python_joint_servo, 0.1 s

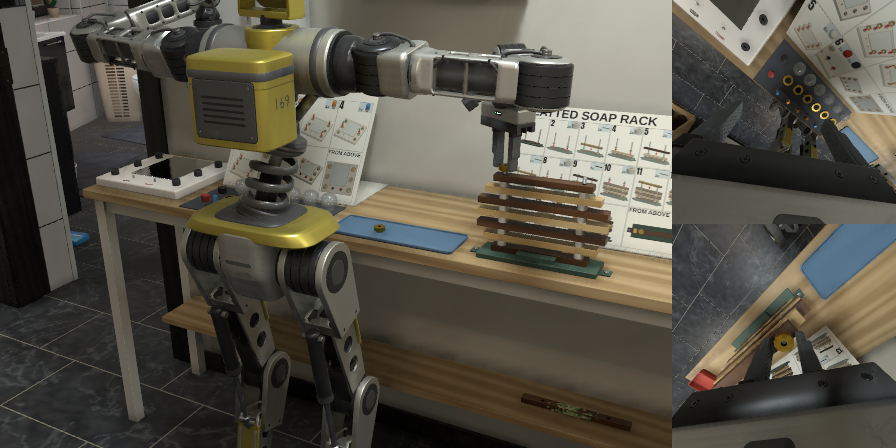R joints 102 97 -105 129 87 -88 63, 287 -383 204, 0 0 -100, 51 86 0, 32. L joints 115 88 -96 120 -79 105 -117, 320 380 315, 0 0 -100, 48 -88 0, 110. Torso joints 459. Base. Camera -1189 -851 670, 80 47 -36, 50 -87 -4
right.servo_j([1.775, 1.697, -1.837, 2.252, 1.517, -1.538, 1.099])
right.gripper.move(0.032)
left.servo_j([2.003, 1.529, -1.682, 2.099, -1.387, 1.840, -2.049])
left.gripper.move(0.110)
torso.move(0.459)
base.move(0.000, 0.000, 0.000)

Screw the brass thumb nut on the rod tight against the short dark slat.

right.servo_j([1.738, 1.693, -1.803, 2.251, 1.518, -1.535, 0.621])
